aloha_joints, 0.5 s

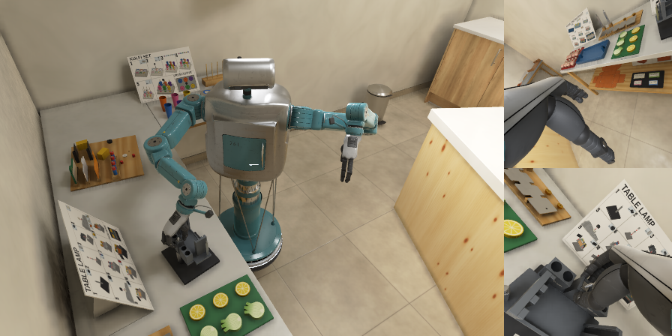R joints 92 17 -83 70 49 -96 91, 636 -155 141, -6 1 -100, 74 -68 -5, 24, tips 16 25 125, 22 64 125, 5 64 126. L joints 132 110 -81 136 95 -93 27, 310 420 302, 0 0 -100, -100 0 0, 96, tips 15 12 123, 21 -106 124, 4 -106 125. Torso joints 283. Base. Camera 1310 196 1129, -75 -10 -66, -15 99 3
[2.305, 1.911, -1.411, 2.373, 1.660, -1.630, 0.466, 1.00, 0.015, 0.012, 0.123, 0.021, -0.106, 0.124, 0.004, -0.106, 0.125, 1.604, 0.296, -1.447, 1.218, 0.847, -1.681, 1.596, 0.25, 0.016, 0.025, 0.125, 0.022, 0.064, 0.125, 0.005, 0.064, 0.126, 0.283, 0.000, 0.000, 0.000]

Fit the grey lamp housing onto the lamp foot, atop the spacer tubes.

[2.305, 1.911, -1.411, 2.373, 1.660, -1.631, 0.466, 1.00, 0.015, 0.012, 0.123, 0.021, -0.106, 0.124, 0.004, -0.106, 0.125, 1.646, 0.296, -1.417, 1.220, 0.868, -1.726, 1.568, 0.48, 0.015, 0.016, 0.125, 0.022, 0.076, 0.125, 0.005, 0.078, 0.126, 0.284, 0.000, 0.000, 0.000]
